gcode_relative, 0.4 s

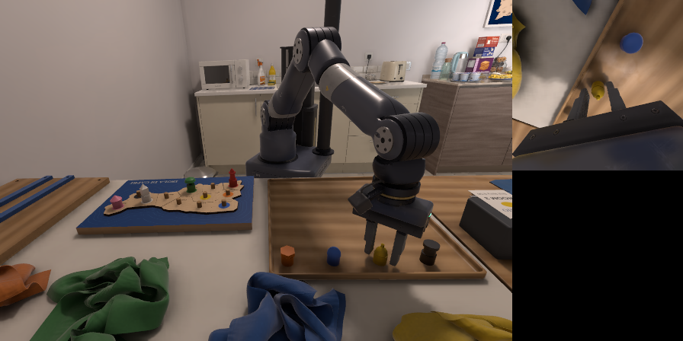R 511 413 829, -1 0 -100, -27 -96 0, 35. Base. Camera 944 394 1170, -80 -45 -40, -47 88 -4

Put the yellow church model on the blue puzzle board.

G91 G1 X0.5 Y-0.2 Z0.0 A0.0 B0.0 C0.0 S0.0
